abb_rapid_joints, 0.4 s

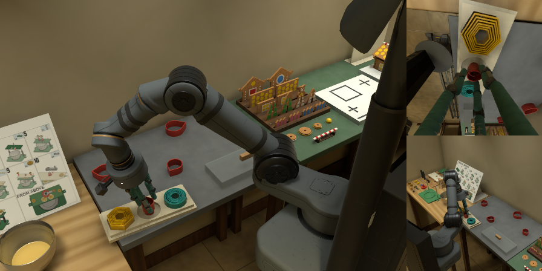R joints -12 -31 41 92 -31 69 86, 508 236 57, -1 -26 -97, 81 56 -16, 38. Torso joints 722. Base. Camera -233 677 944, 59 -53 -61, -68 -73 -2
MoveAbsJ [-12.0,-31.4,40.6,92.2,-31.3,68.8,86.4], vmax, fine, tool0;
g_MoveTo 38.5;
Set_torso [722.2];
Set_base [0.0,0.0,0.0];

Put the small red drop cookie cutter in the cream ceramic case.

MoveAbsJ [-11.7,-31.7,42.5,92.8,-30.6,65.8,88.3], vmax, fine, tool0;
g_MoveTo 34.8;
Set_base [0.0,-0.2,0.0];
